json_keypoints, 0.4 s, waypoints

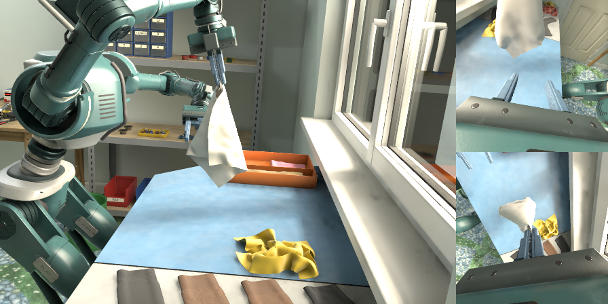R 435 -120 1108, 25 1 -97, 97 -1 25, 2. L 362 77 904, 6 -85 -53, -100 -6 0, 55. Base. Camera 521 -1224 1242, -5 96 -28, 100 7 6
{"right": {"points": [405.6, -120.5, 1223.9, 424.6, -119.8, 1104.9, 446.3, -120.0, 1110.4]}, "left": {"points": [355.3, 179.2, 967.7, 324.4, 75.1, 904.3, 399.7, 79.8, 904.6]}, "base": [0.0, 0.0, 0.000]}

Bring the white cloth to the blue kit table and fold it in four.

{"right": {"points": [405.6, -120.5, 1223.9, 424.8, -119.8, 1105.0, 446.0, -119.9, 1110.4]}, "base": [0.1, 0.1, 0.000]}
